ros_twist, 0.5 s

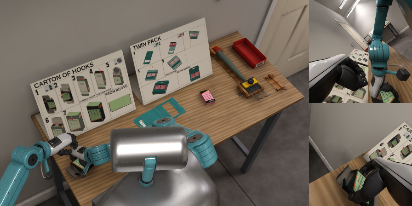R 435 -12 27, 1 1 -100, 100 9 1, 60, tips 15 8 125, 21 82 126, 4 82 126. L 416 30 217, 6 -39 -92, -15 91 -40, 7, tips 16 -36 124, 21 -58 125, 4 -58 125. Base. Camera -318 417 1567, 42 -45 -79, -65 -76 9

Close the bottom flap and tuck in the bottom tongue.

right_twist: {linear: {x: -0.001, y: 0.001, z: 0.030}, angular: {x: 0.00, y: 0.00, z: 0.00}}
right_gripper: {position: 0.044}
right_thumb: {thumb_x: 0.002, thumb_y: 0.022, thumb_z: -0.006}
right_index: {index_x: -0.002, index_y: -0.019, index_z: -0.004}
right_middle: {middle_x: 0.000, middle_y: -0.014, middle_z: -0.002}
left_twist: {linear: {x: 0.000, y: 0.000, z: 0.000}, angular: {x: 0.00, y: 0.00, z: 0.00}}
left_gripper: {position: 0.007}
left_thumb: {thumb_x: 0.000, thumb_y: 0.000, thumb_z: 0.000}
left_index: {index_x: 0.000, index_y: 0.000, index_z: 0.000}
left_middle: {middle_x: 0.000, middle_y: 0.000, middle_z: 0.000}
cmd_vel: {linear: {x: 0.000, y: 0.000}, angular: {z: 0.000}}
